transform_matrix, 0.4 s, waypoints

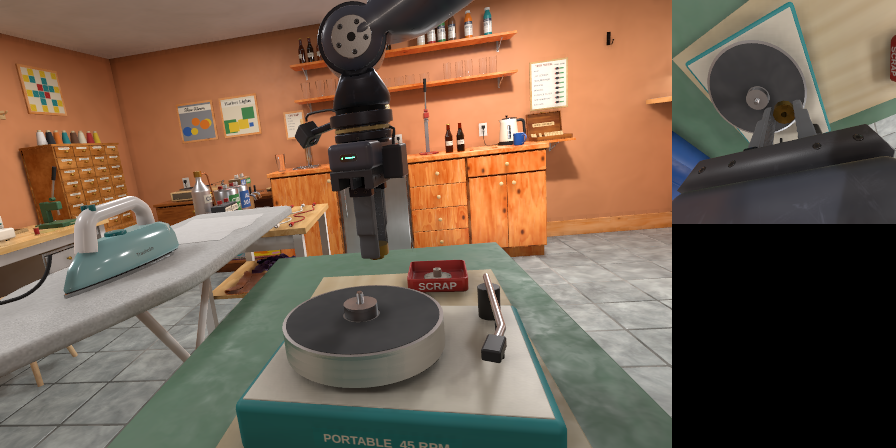R 549 211 182, 0 -1 -100, 14 -99 1, 28. Base. Camera 350 627 303, 50 -84 -20, -86 -49 -12
matrix: 0.991 0.137 0.000 0.549 0.137 -0.990 -0.012 0.211 -0.002 0.011 -1.000 0.182; gripper: 0.028
base: 0.000 0.000 0.000

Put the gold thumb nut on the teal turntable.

matrix: 0.973 0.230 0.003 0.552 0.230 -0.973 -0.001 0.257 0.003 0.001 -1.000 0.161; gripper: 0.000
